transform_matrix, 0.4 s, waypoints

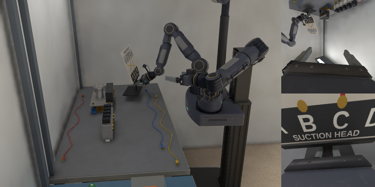R 537 -325 959, 86 -13 -50, -15 -99 -1, 24. L 290 389 1261, 68 -73 -10, 74 67 5, 110. Base. Camera 427 1728 1715, 3 -93 -38, -100 -2 -3
right matrix: 0.491 -0.148 0.859 0.537 -0.079 -0.989 -0.126 -0.325 0.868 -0.006 -0.497 0.959; gripper: 0.024
left matrix: -0.027 0.737 0.676 0.290 0.109 0.674 -0.730 0.389 -0.994 0.054 -0.099 1.261; gripper: 0.110
base: 0.000 0.000 0.000

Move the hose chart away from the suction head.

right matrix: 0.442 -0.431 0.786 0.552 -0.213 -0.902 -0.375 -0.402 0.871 -0.001 -0.491 0.960; gripper: 0.000
left matrix: -0.027 0.736 0.676 0.291 0.110 0.674 -0.730 0.389 -0.994 0.055 -0.099 1.261
